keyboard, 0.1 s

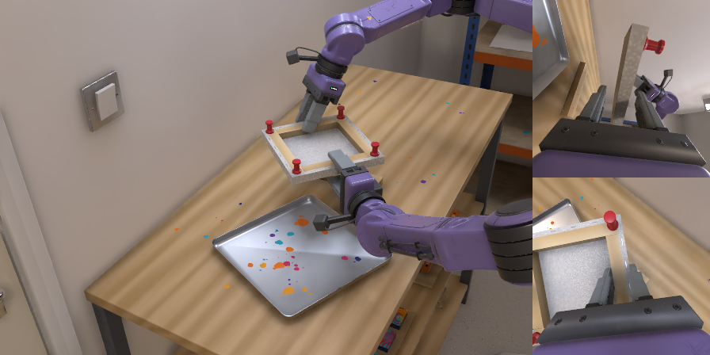R 58 654 1166, -40 91 -13, -31 0 95, 29. L 110 668 1000, -31 -1 95, 0 -100 -1, 52. Base. Camera 819, -3 56 83, 100 5 0

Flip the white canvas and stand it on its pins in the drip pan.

R> x29 L> r1 x40
